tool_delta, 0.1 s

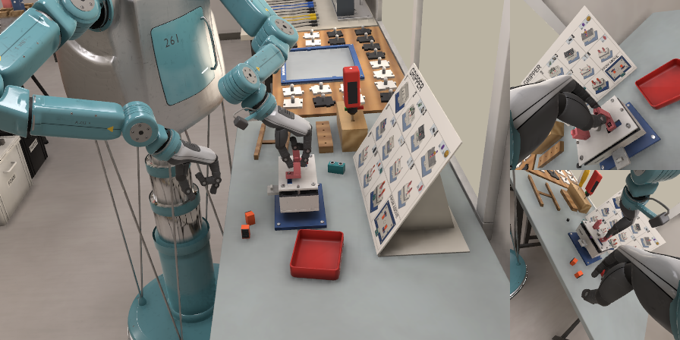R -167 647 1021, 0 100 1, 92 0 40, 19, tips 15 23 124, 15 70 125, 7 44 74. L 39 649 1119, 4 100 0, -100 4 1, 4, tips 15 -33 125, 16 -59 127, 7 -44 66. Base. Camera 1599, -4 51 86, 100 9 0

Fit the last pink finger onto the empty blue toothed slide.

R500500500500500500501t500501500i500500500m500500500 L500500502500500500496t500491498i501509498m500500500
